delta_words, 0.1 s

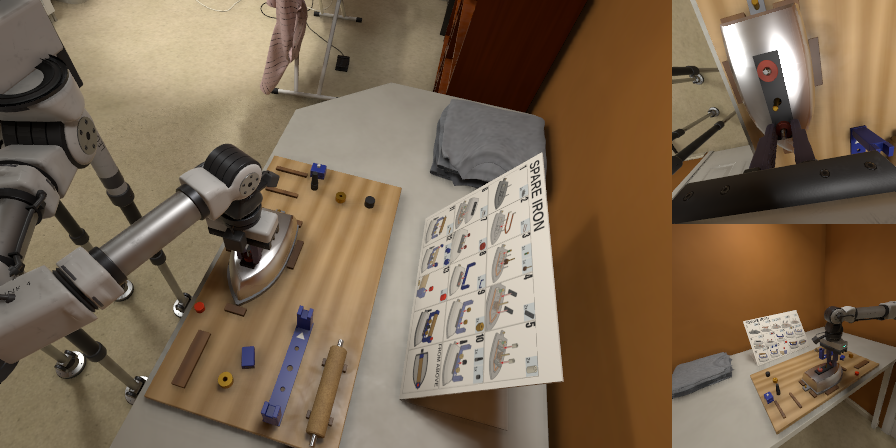R -116 657 408, 1 100 0, 96 0 -27, 21. Base. Camera 752, 6 80 60, 100 -7 0

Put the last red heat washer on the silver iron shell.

R down 1 open 15 B500500500
